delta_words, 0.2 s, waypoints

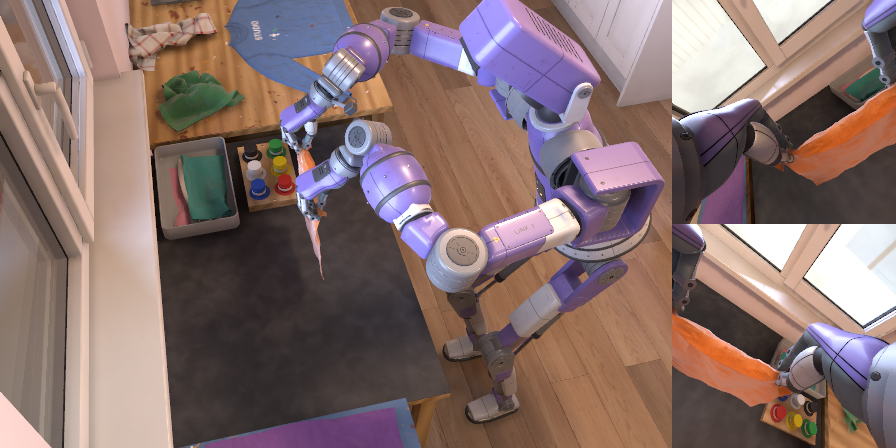R -88 1096 1101, 0 100 0, -98 0 -21, 0, tips 14 38 124, 21 49 125, 4 46 125, -13 47 121. L -51 1096 925, -2 100 0, 98 2 21, 0, tips 14 -36 126, 22 -49 125, 4 -46 125, -13 -47 121. Base. Camera 1392, 0 78 63, 100 1 0

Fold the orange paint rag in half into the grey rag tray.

R left 2 down 1 away 2 tipaway 0t507543474i497473485m502488493r500501500 L left 2 down 1 away 2 tipaway 0t508451471i495527485m502512493r500500500 B511485500
